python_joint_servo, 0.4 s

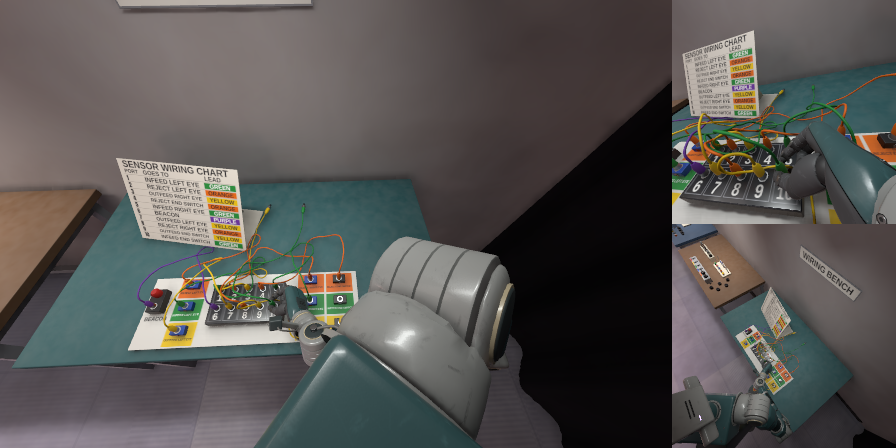R joints -29 21 -31 117 -55 -53 137, 361 -101 72, 65 39 -65, 51 -86 0, 2, tips 13 33 124, 17 56 126, 7 45 63, -10 44 55, -22 42 51. Torso joints 900. Base. Head -53 55. Camera 93 -60 751, 35 -46 -82, -80 -61 0
arm.servo_j([-0.505, 0.359, -0.536, 2.047, -0.957, -0.920, 2.391])
arm.gripper.move(0.002)
arm.move_thumb(0.013, 0.033, 0.124)
arm.move_index(0.017, 0.056, 0.126)
arm.move_middle(0.007, 0.045, 0.063)
arm.move_ring(-0.010, 0.044, 0.055)
arm.move_little(-0.022, 0.042, 0.051)
torso.move(0.900)
base.move(0.000, 0.000, 0.000)
head.move(-0.919, 0.957)

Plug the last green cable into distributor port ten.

arm.servo_j([-0.502, 0.355, -0.534, 2.024, -0.969, -0.907, 2.405])
arm.gripper.move(0.000)
arm.move_thumb(0.017, 0.060, 0.113)
arm.move_index(0.021, 0.029, 0.113)
head.move(-0.919, 0.955)
